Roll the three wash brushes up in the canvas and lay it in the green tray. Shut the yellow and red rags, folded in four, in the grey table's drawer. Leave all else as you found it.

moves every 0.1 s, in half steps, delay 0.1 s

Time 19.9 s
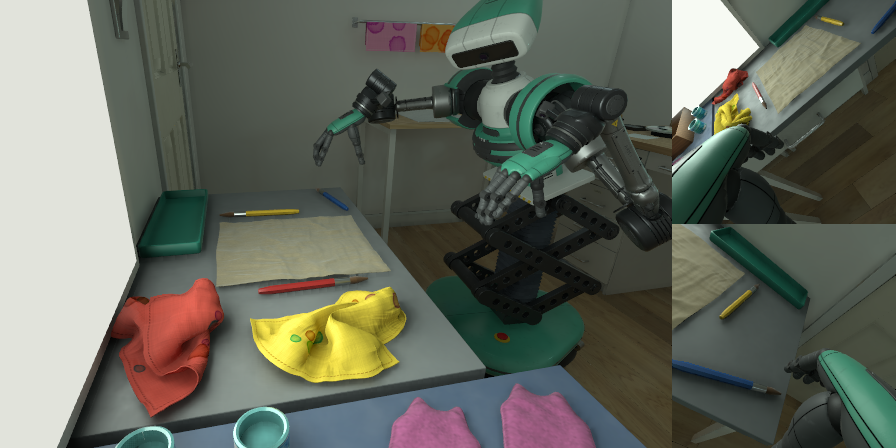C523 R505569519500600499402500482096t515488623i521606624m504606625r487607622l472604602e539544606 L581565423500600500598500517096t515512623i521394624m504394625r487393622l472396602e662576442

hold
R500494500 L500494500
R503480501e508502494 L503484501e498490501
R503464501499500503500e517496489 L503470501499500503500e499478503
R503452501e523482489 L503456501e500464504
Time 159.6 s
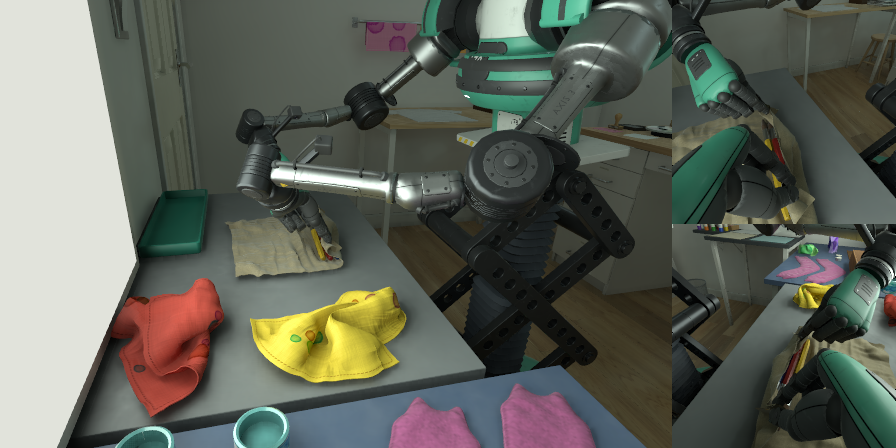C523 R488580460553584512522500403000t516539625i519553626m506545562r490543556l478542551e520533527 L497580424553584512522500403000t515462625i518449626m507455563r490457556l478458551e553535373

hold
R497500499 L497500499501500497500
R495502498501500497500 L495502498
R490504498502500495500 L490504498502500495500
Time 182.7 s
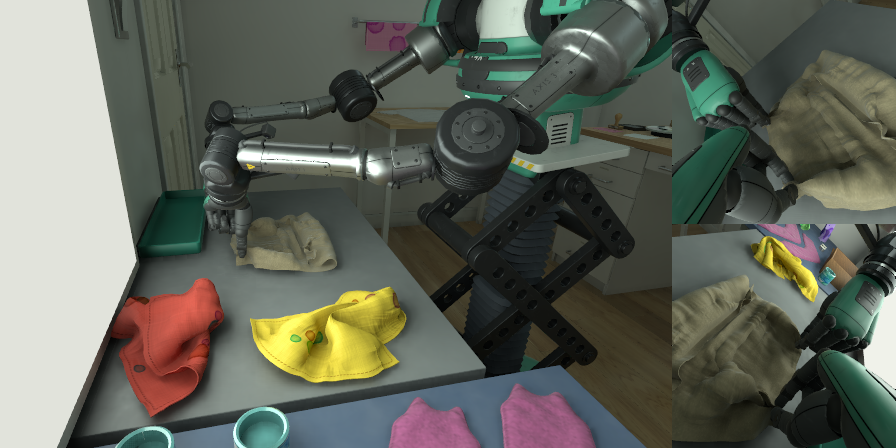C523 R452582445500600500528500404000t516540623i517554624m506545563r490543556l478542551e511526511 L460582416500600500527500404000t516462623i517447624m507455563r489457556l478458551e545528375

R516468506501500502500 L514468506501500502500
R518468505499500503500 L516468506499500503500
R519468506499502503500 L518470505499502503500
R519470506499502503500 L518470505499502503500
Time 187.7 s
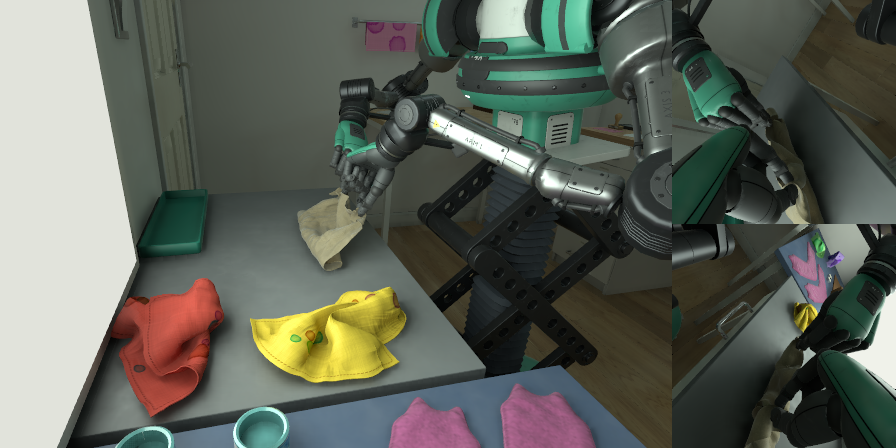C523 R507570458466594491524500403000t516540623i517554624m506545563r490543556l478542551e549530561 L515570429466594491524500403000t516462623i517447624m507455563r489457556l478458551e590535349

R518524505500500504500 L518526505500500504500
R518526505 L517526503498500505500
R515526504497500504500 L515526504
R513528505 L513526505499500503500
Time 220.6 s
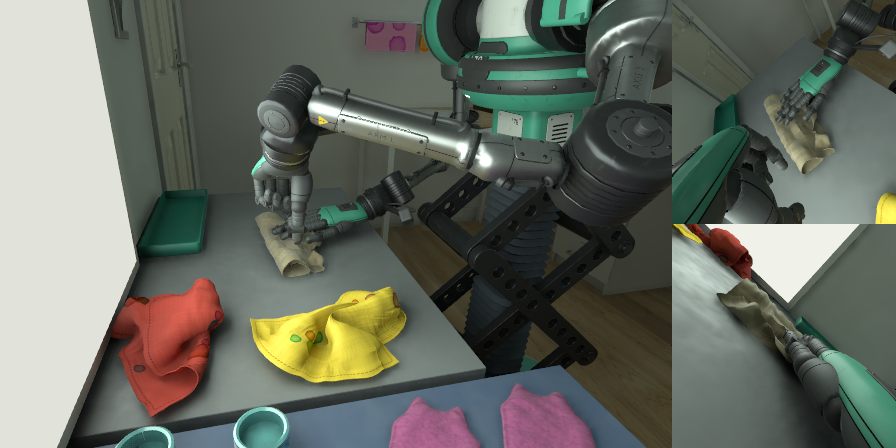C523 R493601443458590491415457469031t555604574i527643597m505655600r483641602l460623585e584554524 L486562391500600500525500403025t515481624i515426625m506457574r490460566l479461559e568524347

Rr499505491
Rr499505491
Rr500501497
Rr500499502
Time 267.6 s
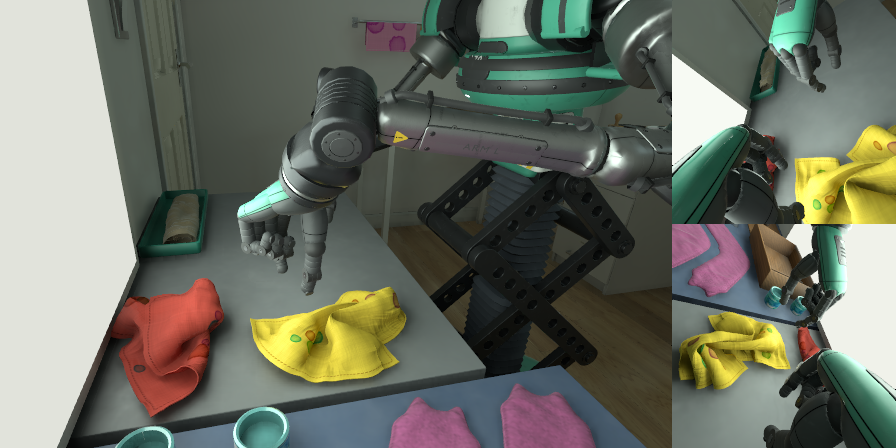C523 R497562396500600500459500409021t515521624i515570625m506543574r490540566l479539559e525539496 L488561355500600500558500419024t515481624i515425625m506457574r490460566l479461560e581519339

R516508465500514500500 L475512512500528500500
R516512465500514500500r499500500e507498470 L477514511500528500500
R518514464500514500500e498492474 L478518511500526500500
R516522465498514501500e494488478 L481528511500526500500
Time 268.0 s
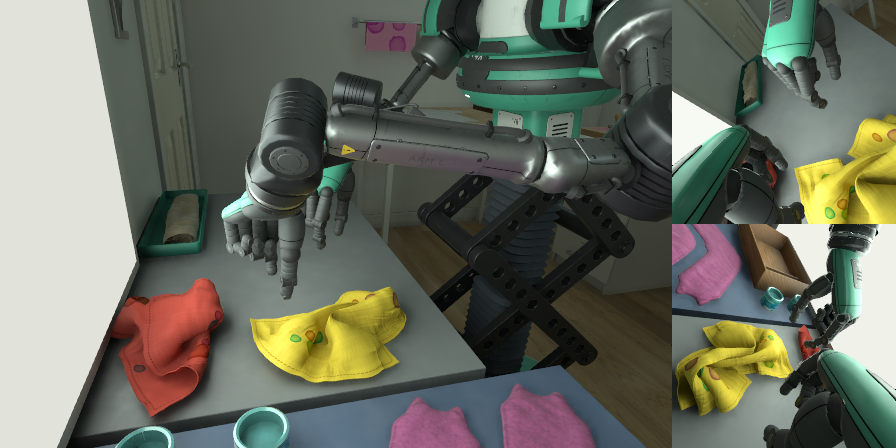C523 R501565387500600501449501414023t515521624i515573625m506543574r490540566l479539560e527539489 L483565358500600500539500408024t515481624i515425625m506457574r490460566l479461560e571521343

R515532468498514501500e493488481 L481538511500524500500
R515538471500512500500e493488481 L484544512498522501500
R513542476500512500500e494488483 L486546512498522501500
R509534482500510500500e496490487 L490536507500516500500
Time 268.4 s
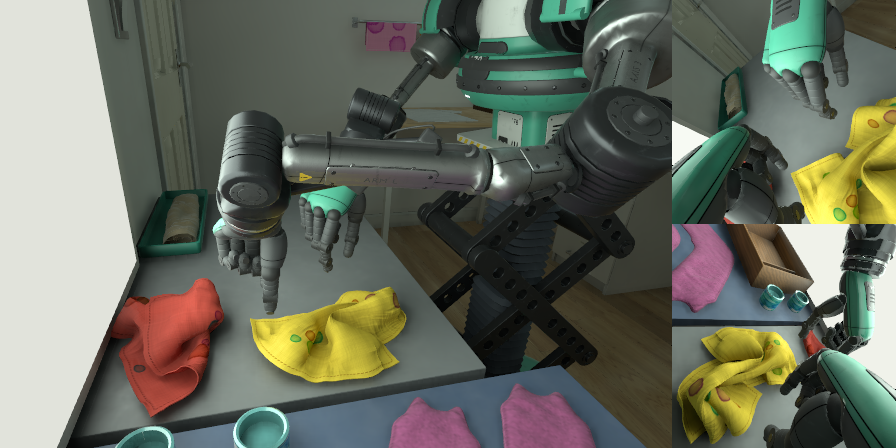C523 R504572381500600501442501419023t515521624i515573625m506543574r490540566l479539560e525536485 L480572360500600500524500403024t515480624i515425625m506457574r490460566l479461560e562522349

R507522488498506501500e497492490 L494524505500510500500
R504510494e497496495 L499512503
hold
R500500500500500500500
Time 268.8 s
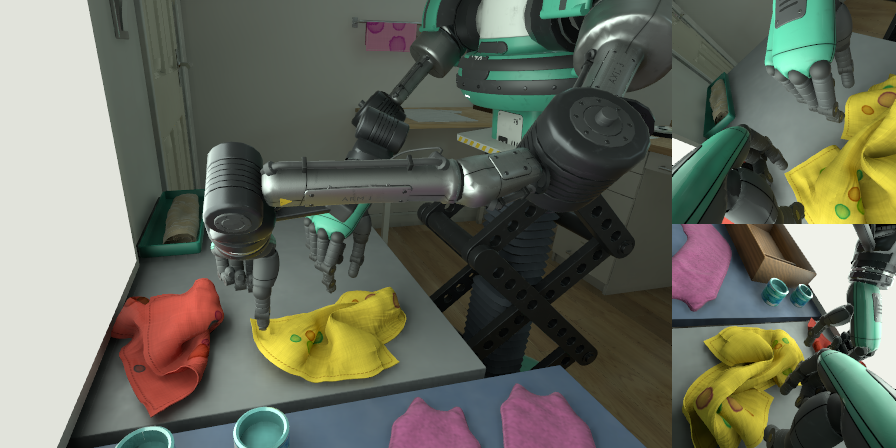C523 R505576379500600500439500421023t515521624i515573625m506543574r490540566l478539560e525535484 L478577361500600500518500402024t515480624i515425625m506457574r490460566l479461560e560522351

hold
L500500500
R501502502 L500502500
R501508502e492494502 L500508500
R501516502e488490503 L500514500
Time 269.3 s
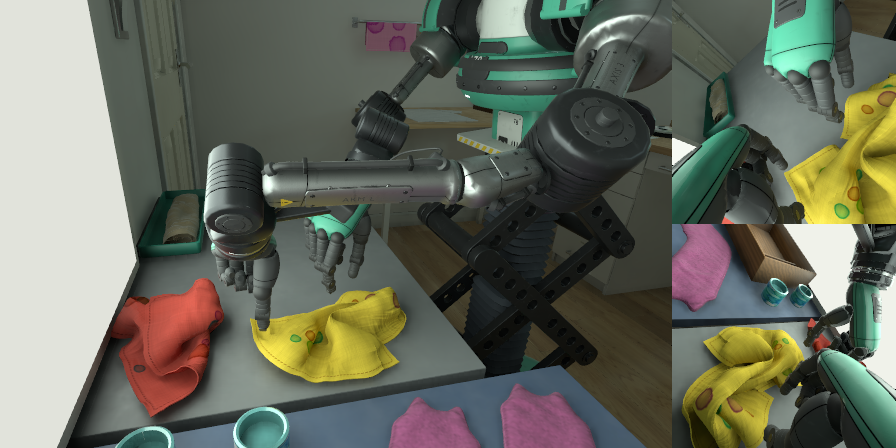C523 R505576379500600500439500421023t515521624i515573625m506543574r490540566l478539560e524535484 L478577361500600500518500402024t515480624i515425625m506457574r490460566l479461560e560522351

R498524501e490492503 L500520500
R500528500e490492503 L501524502
R501528502e487488502 L501526502
R501528502e487488502 L500526500
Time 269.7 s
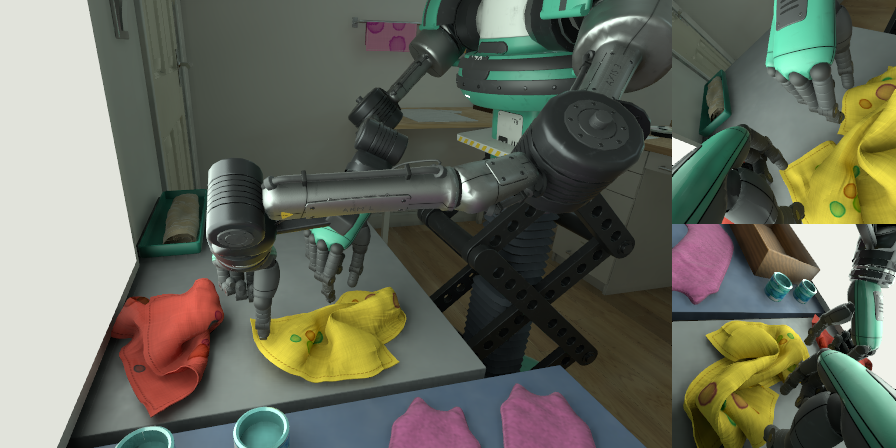C523 R505581379500600500439500421023t515521624i515573625m506543574r490540566l478539560e522533485 L478582361500600500518500402024t515480624i515425625m506457574r490460566l479461560e559523352

R501526502e491492500 L500522500
R501520502e493494499 L500518500
R500512500e493492499 L498510501
hold
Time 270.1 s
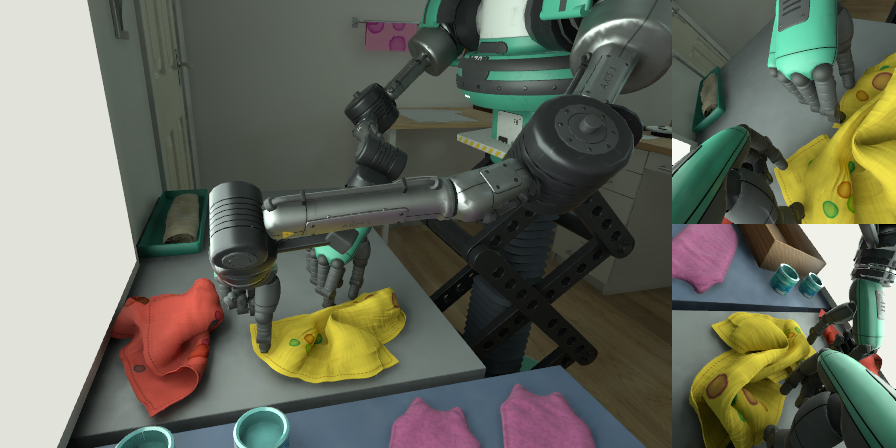C523 R505586379500600500439500421023t515521624i515573625m506543574r490540566l478539560e520531485 L478586361500600500518500402024t515480624i515425625m506457574r490460566l479461560e558524353

hold
Rt500499500
R500500500
L502500499
hold
R500502500 L500502500
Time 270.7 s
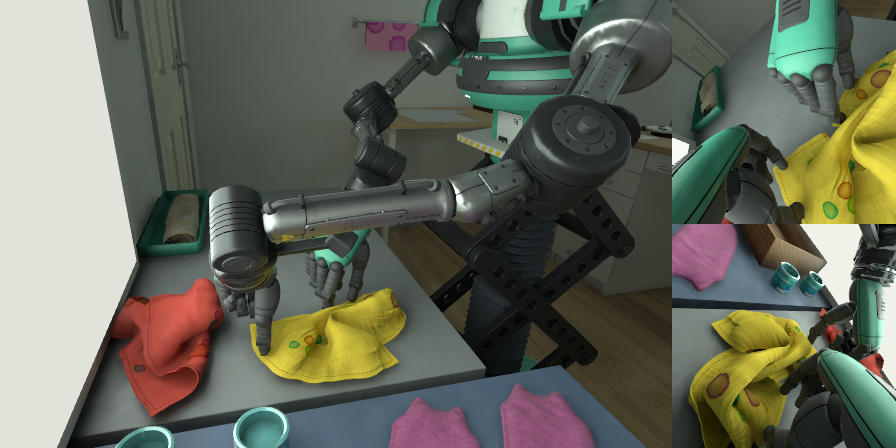C523 R505587379500600500439500421023t515520624i515573625m506543574r490540566l478539560e520531485 L478587361500600500518500402024t515480624i515425625m506457574r490460566l479461560e558524353

hold
R501502502 L501502502
R501504502 L500502500
L500504500
R500502500t499499500
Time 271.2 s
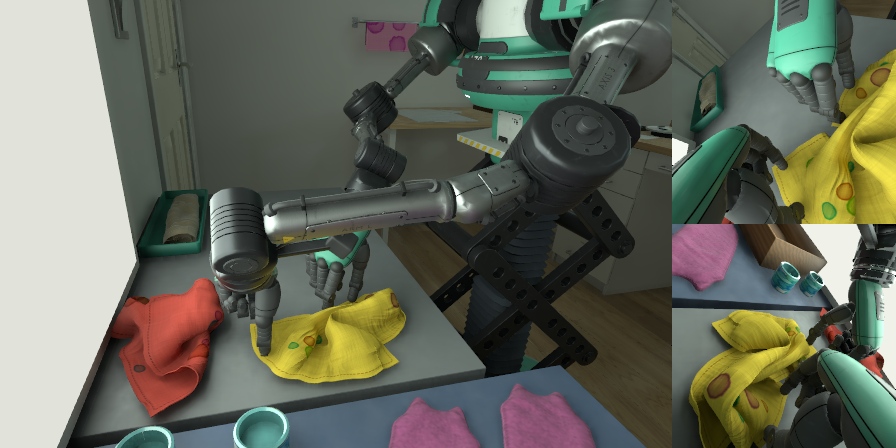C523 R505587379500600500439500421023t515521624i515573625m506543574r490540566l478539560e520531485 L478587361500600500518500402024t515480624i515425625m506457574r490460566l479461560e558524354

Li499500500
hold
Rt500499501
hold
R498504501504500498500
R498504501505502496500
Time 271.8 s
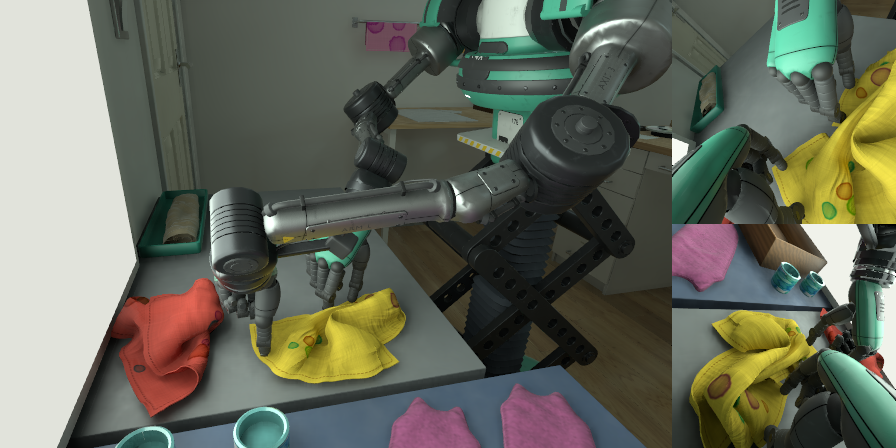C523 R505587379500600501439501421022t515521625i515573625m506543574r490540566l478539560e520530484 L478587361500600500518500402024t515481624i515426625m506457574r490460566l479461560e558524354

R497504499506502495500
R499504498506500495500t500498500 L500502500i500500501
R500504500
Rt500500499
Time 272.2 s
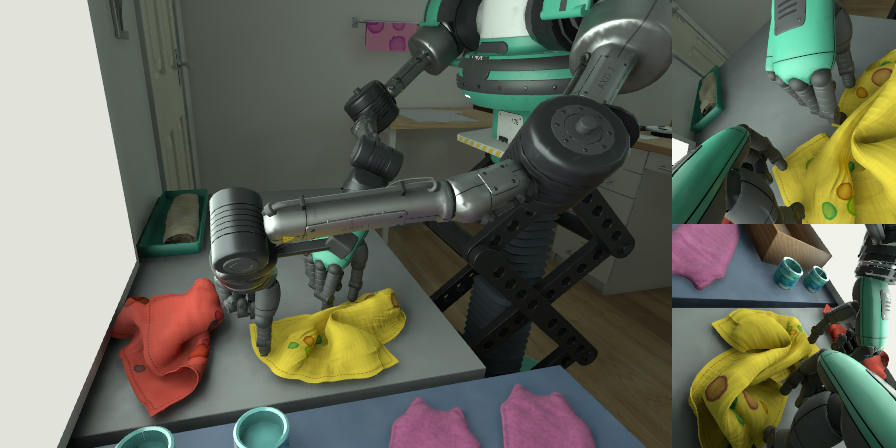C523 R505587379504600504439506421024t515519625i515573625m506543574r490540566l478539560e520530482 L478587361500600500518500402024t515481624i515426626m506457574r490460566l479461560e558524354

hold
Rt500501500 Li500499500
hold
Ri499501501
Rt500499500i499502501 Lt500499500i500501500
R499504503498500501500
R499506503497500504500t500503500i500498500 Lt500497500i500504500
R499504503t500506500i500494500 Lt500495500i500507500
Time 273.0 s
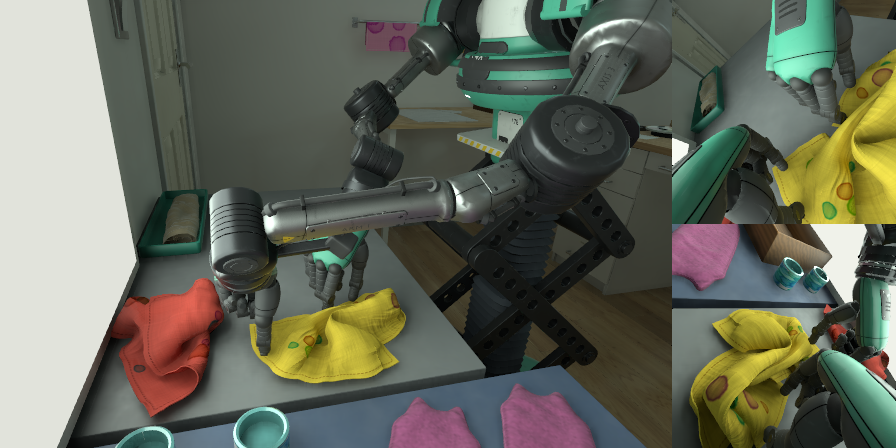C523 R505587379503600503439504421024t515519625i515573626m506543574r490540566l478539560e520530483 L478587361500600500518500402023t515480624i515426626m506457574r490460566l479461560e558524354

Lt500495500
Rt500505500i500494500 Lt500495500i500507500
Rt500505500i501493500 Lt500496500i500507500
Rt500505500i501493500 Lt500496500i501507500
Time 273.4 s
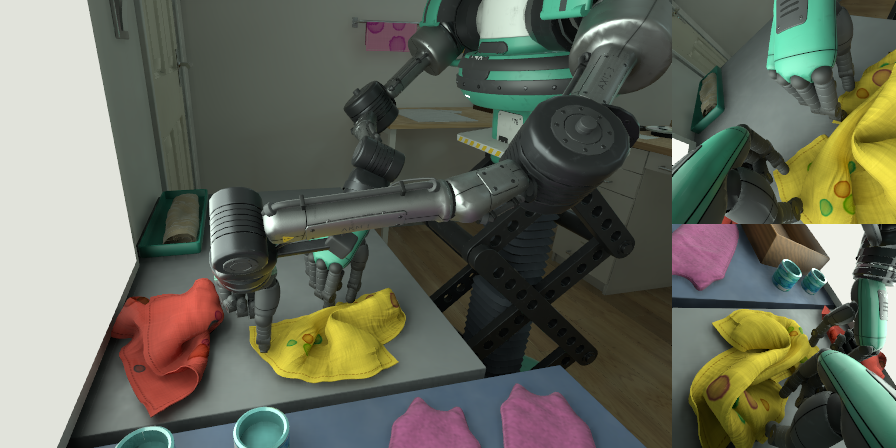C523 R505587379502600502439503421015t515526625i515568626m506543574r490540566l478539560e520530484 L478587361500600500518500402015t515475624i515433626m506457574r490460566l479461560e558524354

Rt500505500i501493500 Lt500495500i501508500
Rt500505500i501493500 Lt500495500i501508500
Rt500505500i501493500 Lt500495500i501508500
Rt500505500i501492500 Lt500495500i501508499
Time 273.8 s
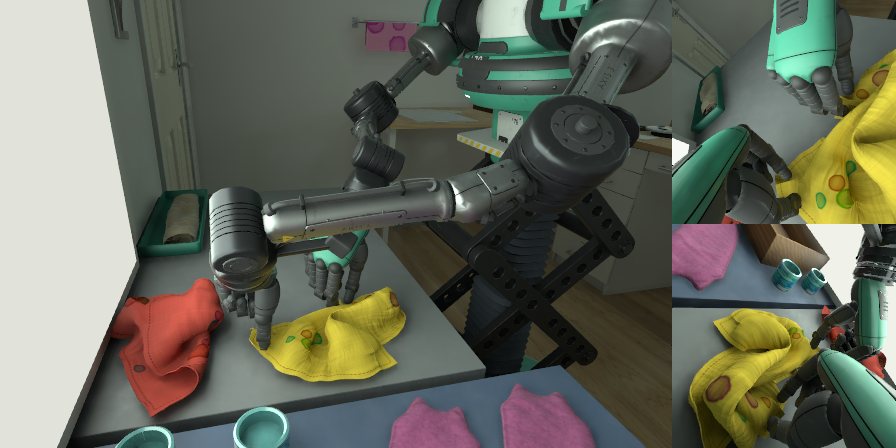C523 R505587379502600502439503421006t515532625i516561626m506543574r490540566l478539560e520530483 L478587362500600500518500402005t515469625i516442626m506457574r490460566l479461560e558524354

Rt500505500i501492500 Lt500495500i501508499
Rt500505500i501492499 Lt500495500i501507499
Rt500506500i501491498 L502502499t500494500
Rt500506499 Lt500493500i501505499
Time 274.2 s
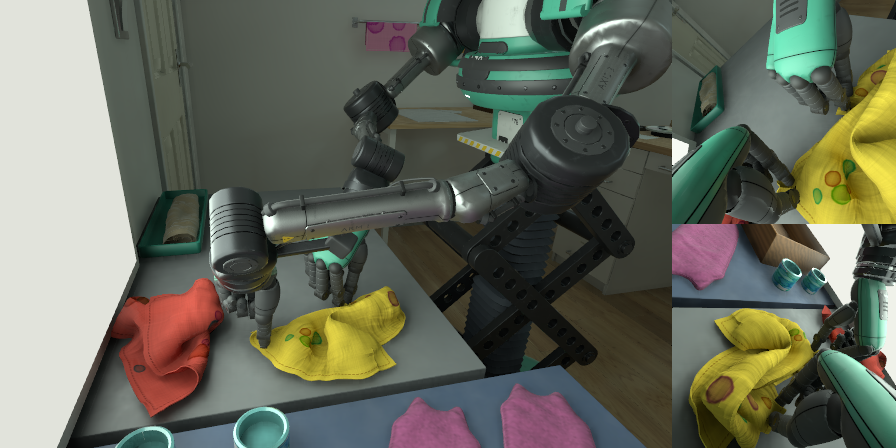C523 R505587379502600503439503421000t515536625i517553626m506543574r490540566l478539560e520530483 L478587361500600500518500402000t515465625i517449626m506457574r490460566l479461560e558524354

Rt500506499 Lt500492499
Rt500509497i501493497m500500499r500500499l500500499 Lt501491497i501507497m500500499r500500499l500500499
R500502500t501514495i502487495m500500497r500500497l501500497 L500504500t502487495i502513495m500500497r500500497l500500497
Rt502519493i503483493 Lt502482493i503518493
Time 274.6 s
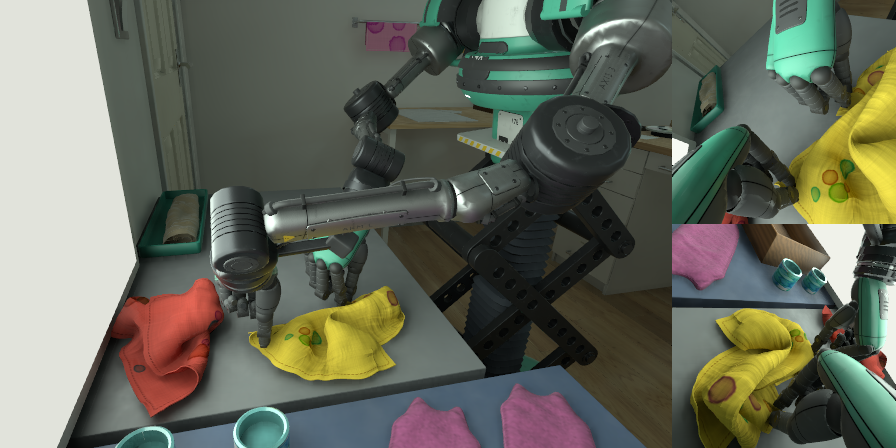C523 R505587379502600503439503421000t515537625i517550625m506543573r490540565l478539559e520530483 L478587361500600500518500402000t515464625i517449625m506457573r490460565l479461559e558524354

Rt501520493m500500497r500500497 Lm500500497r500500497l501500497
Rm500500497r500500497l501500497 Lm500500497r500500497l501499498
Rm500500497 Lm500500497r500500497l501499498
Ri502484493m500500497r500500497 Lm500500497r500500497l500500498
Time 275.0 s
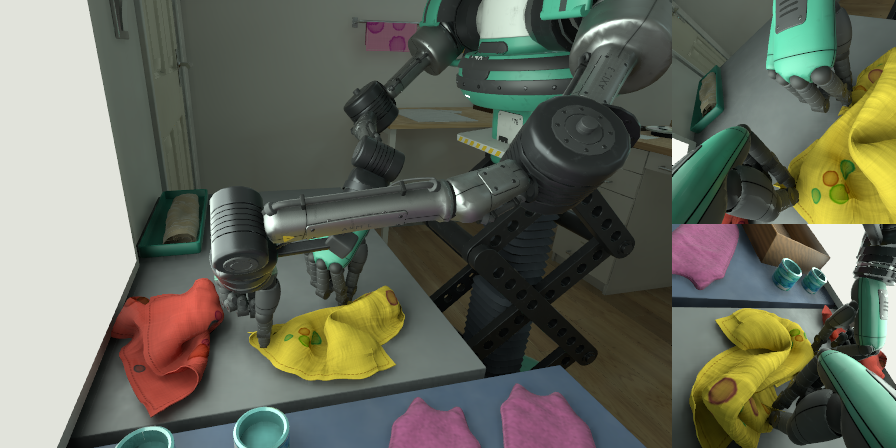C523 R505587380502600503439503421000t515537625i518549625m506543570r490540562l479539556e520530483 L478587361500600500518500402000t515465625i517450625m506457570r490460562l479460556e558524354

Rm500500497r500501497l500500498 Lm500500497r500500497l500500498
Rm500500497l500500498 Lm500500497l500500498
R499494503m500500497r500501497l500501498 L502496499500498500500m500500497r500499497l500499498
R497484508498500501500m500500497r500501498l500501498e486490512 L503486501500496500500m500500497l500499498
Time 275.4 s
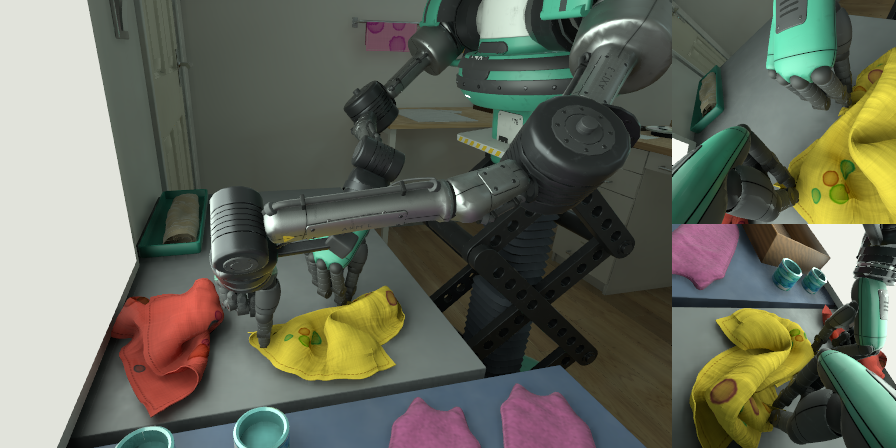C523 R505587380502600503439503421000t515538625i517551626m506543566r490540559l479539553e520530484 L478587361500600500518500402000t515465625i517450625m506457566r490460559l479460553e558524353

R494470516m500501498e479486521 L504472503500490500500m500499498
R493460526496502502500m500501498r500501499l500501499e479490530 L504460507500484500500m500499498r499499499l500499499
R491458536496508502500r500501499e482494536 L506458508500476500500l500499499
R486460540498512501500m500501499l500501499 L507460510502472499500m500499499r499499499
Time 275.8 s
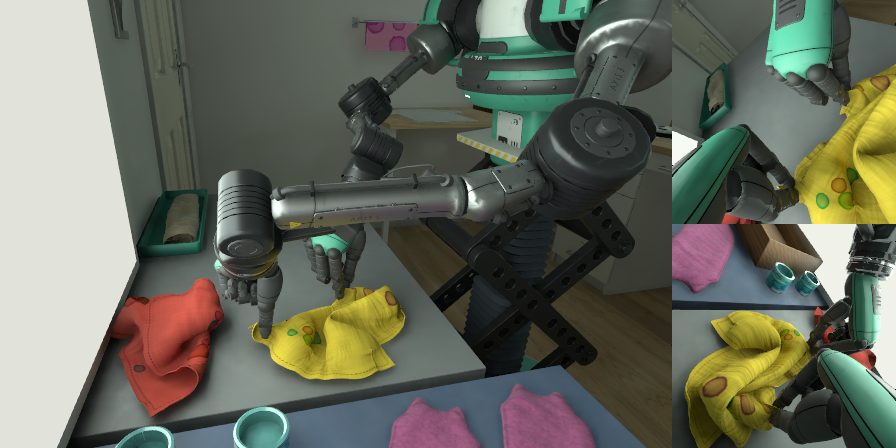C523 R504580385501600500437501423000t515538625i517551626m506544563r490541557l478541552e516528490 L479580362500600499529499404000t515465625i517450625m506456563r490459557l478458551e564524349

R485464543500512500500r499501499 L507464510502472499500r500498499
R484468545501512502500r499501499 L507466510501472502500
R484468545501512502500 L505466511501472502500
R484466545500512500500r500501500 L508466512500470500500
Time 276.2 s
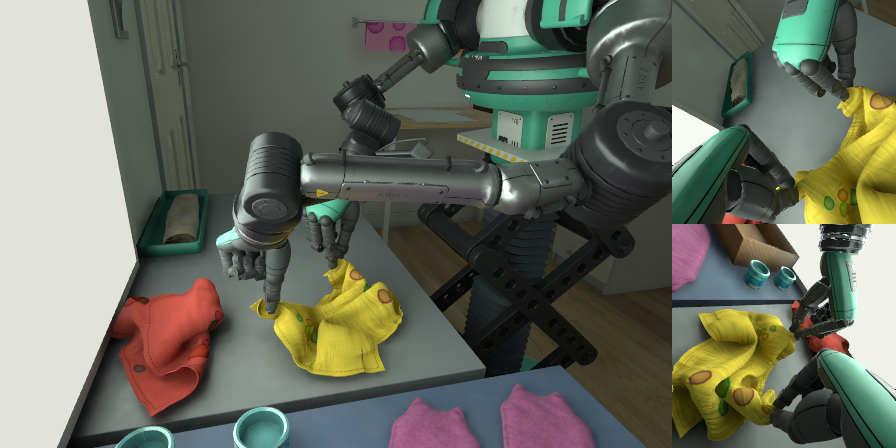C523 R501573393500600500431500428000t515538625i517551626m506545563r490542556l478541551e513527498 L480573364500600500546500411000t514465625i517450625m506455563r490457556l478458551e572524345

R483466546500512500500 L506466513500470500500
R482468549499512503500 L504468513503472501500
R482468549497512504500 L503468514504474505500
R482468549496512506500e491490545 L504468518505474506500
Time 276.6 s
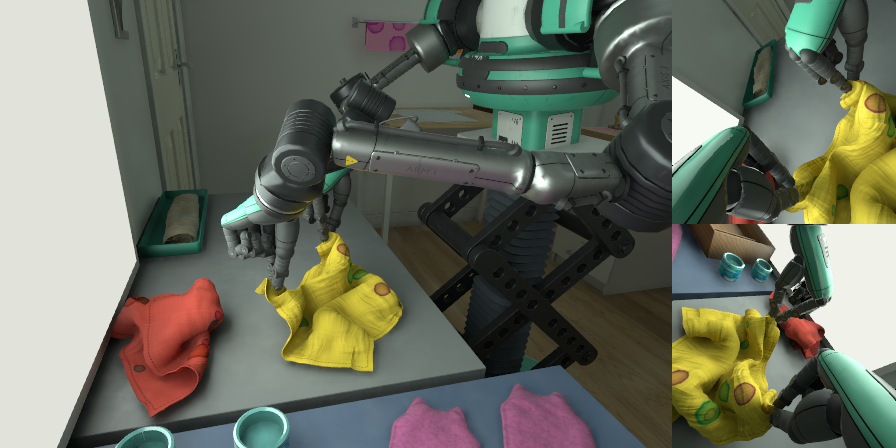C523 R497566403499600499425498434000t515538625i517551626m506545563r490543556l478541551e512527507 L481566367499600501563501423000t514465625i517450625m506455563r490457556l478458551e578524342

R479468548496512506500 L505466520505472506500
R477466549496514506500 L505466520505472506500
R477466549495514507500 L503468521505474506500
R481470547497512508500 L503470519504476507500
